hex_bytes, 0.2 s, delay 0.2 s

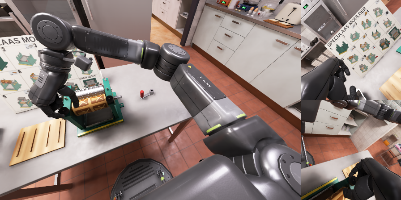R -258 307 176, 0 100 1, -55 1 -83, 20, tips 15 23 125, 15 72 126, 7 44 74, -10 40 66, -22 39 59. L -561 250 159, 0 100 0, 22 0 -97, 17, tips 17 -24 106, 17 -69 107, 6 -44 74, -10 -40 66, -21 -40 59. Base. Camera 1266, 5 80 60, 100 -6 0

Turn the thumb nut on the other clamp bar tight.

85A9068067FE806727CD68008008008008008008008008008008008008008008007F77F7808800800800D0F800800800800800800800800800800800800800800800800800800
